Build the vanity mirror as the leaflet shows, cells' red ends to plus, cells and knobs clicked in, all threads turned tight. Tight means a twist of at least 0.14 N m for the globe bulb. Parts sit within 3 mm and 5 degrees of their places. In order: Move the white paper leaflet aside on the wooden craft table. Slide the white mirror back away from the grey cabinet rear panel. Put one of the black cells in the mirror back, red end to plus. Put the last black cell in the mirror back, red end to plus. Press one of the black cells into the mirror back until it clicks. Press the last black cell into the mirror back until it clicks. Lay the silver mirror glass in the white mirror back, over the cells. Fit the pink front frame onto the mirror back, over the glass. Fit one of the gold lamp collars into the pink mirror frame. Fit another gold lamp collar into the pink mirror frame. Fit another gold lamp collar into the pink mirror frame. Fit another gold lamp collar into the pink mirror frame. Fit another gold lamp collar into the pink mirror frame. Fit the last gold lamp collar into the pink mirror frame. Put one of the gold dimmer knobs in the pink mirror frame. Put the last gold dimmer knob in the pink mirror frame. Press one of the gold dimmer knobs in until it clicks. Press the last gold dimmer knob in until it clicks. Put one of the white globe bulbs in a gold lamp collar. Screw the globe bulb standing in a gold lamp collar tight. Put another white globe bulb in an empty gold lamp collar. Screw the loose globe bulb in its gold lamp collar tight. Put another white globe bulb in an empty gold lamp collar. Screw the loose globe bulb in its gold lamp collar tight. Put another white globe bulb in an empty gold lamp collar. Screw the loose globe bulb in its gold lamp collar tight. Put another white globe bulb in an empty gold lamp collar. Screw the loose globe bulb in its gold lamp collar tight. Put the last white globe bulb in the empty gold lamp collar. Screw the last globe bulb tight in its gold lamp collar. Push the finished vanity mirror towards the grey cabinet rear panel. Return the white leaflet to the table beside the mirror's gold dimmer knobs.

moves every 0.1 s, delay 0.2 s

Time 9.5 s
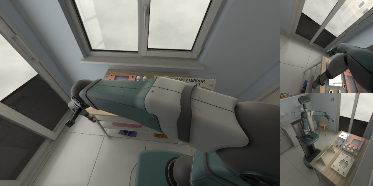C547 R432599310500600499411500546096t515488623i521606624m504606625e537529261 E507547

hold
R500498500
R500492500e500492500
R500483500e500483500
R500476500e500478500
R500474500e501478500
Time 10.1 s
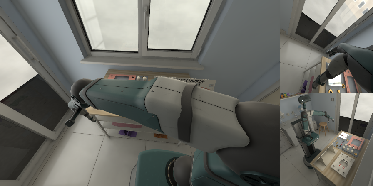C547 R432599310500600499411500546096t515488623i521606624m504606625e537528261 E507547

R500475500e501478500
R501477500e500478500
R501479500e500478500
R500479500e500479500
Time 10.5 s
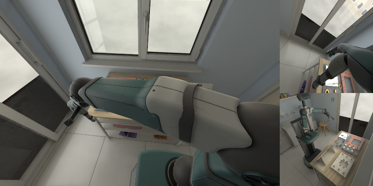C547 R432598310500600499411500546096t515488623i521606624m504606625e537530261 E507547

R500480500e500479500
R500482500e499479500
R500487500e499480501
R500493500
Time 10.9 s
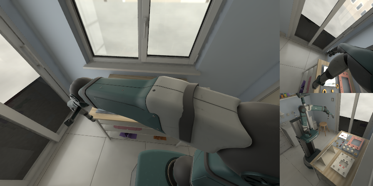C547 R432598310500600499411500546096t515488623i521606624m504606625e537528261 E507547

hold
hold
hold
hold
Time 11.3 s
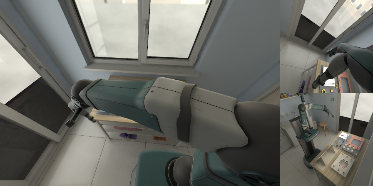C547 R432599310500600499411500546096t515488623i521606624m504606625e537528261 E507547

R509500516500504500500
R518500533500509500500
R528500547500512500500
R535500554500514500500
R540499556500515500500
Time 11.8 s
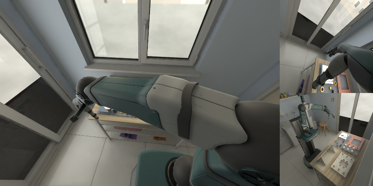C547 R437599319499600499415500553096t515488623i521606624m504606625e538529262 E507547

R545499556500515500500
R549500554501515500500
R551500551501515500500
R555500548500516499500
